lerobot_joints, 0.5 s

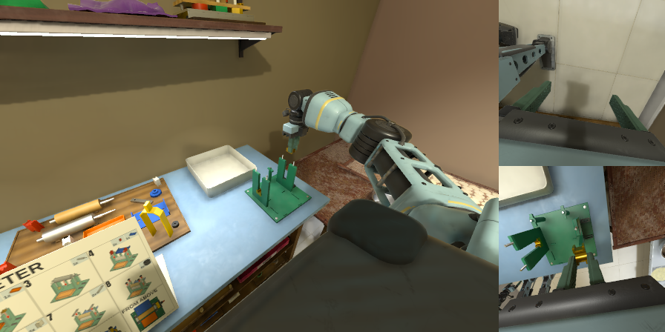R joints 101 56 -81 51 84 -96 -8, 531 -572 1065, -1 -1 -100, 4 -100 1, 20. L joints -6 16 -26 40 -161 19 -170, 14 323 417, -1 0 -100, 2 100 0, 110. Torso joints 500. Base. Camera 110 -50 1440, 67 -46 -59, -57 -82 0
{"right_j1.pos": 101.2, "right_j2.pos": 56.0, "right_j3.pos": -81.3, "right_j4.pos": 50.9, "right_j5.pos": 84.1, "right_j6.pos": -96.3, "right_j7.pos": -7.8, "right_grip.pos": 18, "left_j1.pos": -6.0, "left_j2.pos": 15.7, "left_j3.pos": -25.9, "left_j4.pos": 40.4, "left_j5.pos": -160.7, "left_j6.pos": 18.7, "left_j7.pos": -169.9, "left_grip.pos": 100, "t1.pos": 499.8, "forward.pos": 0.0, "left.pos": 0.0, "turn_left.pos": 0.0}

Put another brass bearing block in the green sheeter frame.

{"right_j1.pos": 97.8, "right_j2.pos": 55.1, "right_j3.pos": -80.9, "right_j4.pos": 49.7, "right_j5.pos": 84.0, "right_j6.pos": -93.1, "right_j7.pos": -8.1, "right_grip.pos": 13, "left_j1.pos": -6.0, "left_j2.pos": 15.7, "left_j3.pos": -25.9, "left_j4.pos": 40.4, "left_j5.pos": -160.6, "left_j6.pos": 18.7, "left_j7.pos": -169.9, "left_grip.pos": 100, "t1.pos": 499.8, "forward.pos": -0.3, "left.pos": 0.1, "turn_left.pos": 0.0}
